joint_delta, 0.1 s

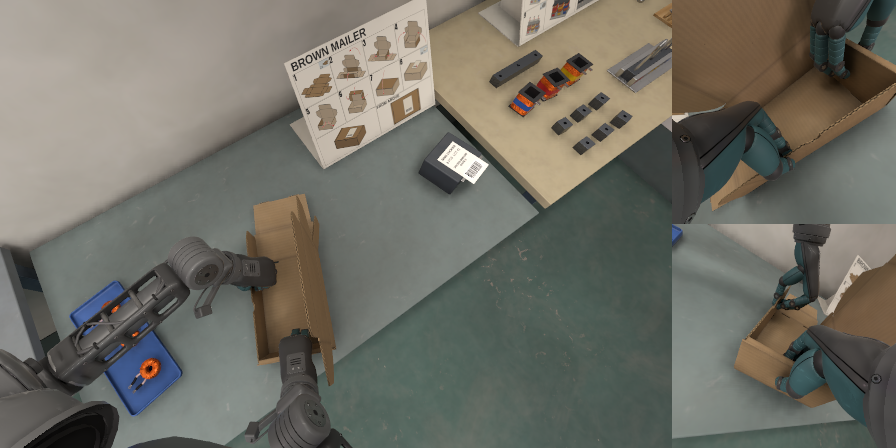R joints -13 16 -71 113 150 65 -141, 166 101 841, 1 -1 -100, 80 59 0, 11, tips 16 39 123, 21 65 125, 4 66 124, -12 67 121. L joints -36 29 -2 126 38 -65 -40, 264 252 840, -11 17 -98, -58 79 20, 0, tips 15 -29 123, 20 -41 122, 4 -43 122, -12 -43 120. Torso joints 480. Base. Head 26 69. Camera 210 25 1618, 33 16 -93, 44 -90 0

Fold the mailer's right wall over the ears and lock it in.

R496510496499474473520489t503526487i500485495m500494498r500499499 L503498494484497506495500t502469488i499511494m501505497r500500500 B500500500
